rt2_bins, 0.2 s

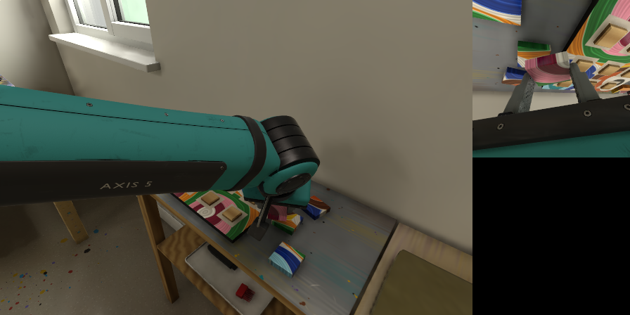R 648 -153 68, 46 19 -87, -40 92 -1, 51. Camera 282 -316 448, 68 49 -55, 58 -81 0

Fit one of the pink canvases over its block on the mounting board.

0 125 146 129 127 128 158 155
